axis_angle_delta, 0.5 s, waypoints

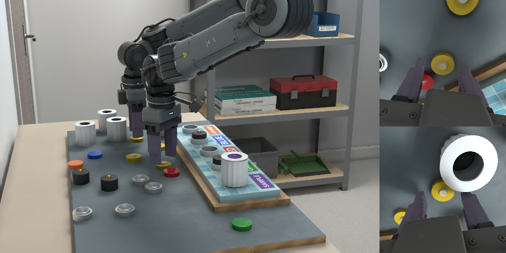R 285 -285 48, 0 0 -100, 0 -100 0, 53. L 251 -62 47, 0 0 -100, -72 -70 0, 54. Base. Camera 467 1106 474, -23 -93 -29, -97 24 -1

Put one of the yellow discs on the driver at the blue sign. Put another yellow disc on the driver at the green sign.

right position: -0.1 0.0 -1.6
left position: 0.0 0.0 -1.5; rotation: -0.22 -0.05 0.97 0.1
base: 0.0 0.0 0.0
